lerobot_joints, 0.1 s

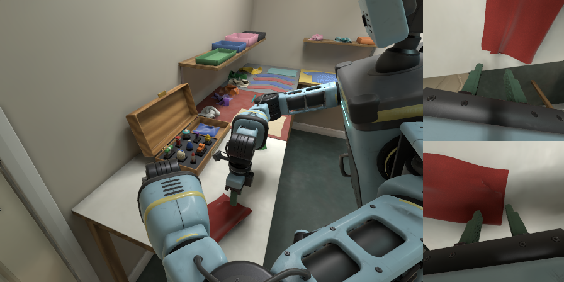R joints 94 0 -89 92 70 -91 93, 390 87 832, -1 1 -100, -3 -100 -1, 43. L joints 100 51 -88 97 80 -83 -65, 515 296 847, 0 1 -100, -93 36 0, 40. Torso joints 425. Base. Camera 295 573 1374, 31 -78 -55, -92 -38 3
{"right_j1.pos": 94.0, "right_j2.pos": 0.1, "right_j3.pos": -88.7, "right_j4.pos": 91.8, "right_j5.pos": 69.8, "right_j6.pos": -91.5, "right_j7.pos": 93.0, "right_grip.pos": 39, "left_j1.pos": 100.4, "left_j2.pos": 51.2, "left_j3.pos": -87.7, "left_j4.pos": 96.8, "left_j5.pos": 79.8, "left_j6.pos": -82.6, "left_j7.pos": -64.9, "left_grip.pos": 36, "t1.pos": 424.6, "forward.pos": 0.0, "left.pos": 0.0, "turn_left.pos": 0.0}

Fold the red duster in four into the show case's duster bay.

{"right_j1.pos": 92.2, "right_j2.pos": -1.0, "right_j3.pos": -88.5, "right_j4.pos": 90.9, "right_j5.pos": 68.2, "right_j6.pos": -92.1, "right_j7.pos": 101.7, "right_grip.pos": 39, "left_j1.pos": 100.4, "left_j2.pos": 51.2, "left_j3.pos": -87.7, "left_j4.pos": 96.8, "left_j5.pos": 79.8, "left_j6.pos": -82.6, "left_j7.pos": -64.9, "left_grip.pos": 36, "t1.pos": 424.6, "forward.pos": -0.1, "left.pos": -0.1, "turn_left.pos": 0.0}
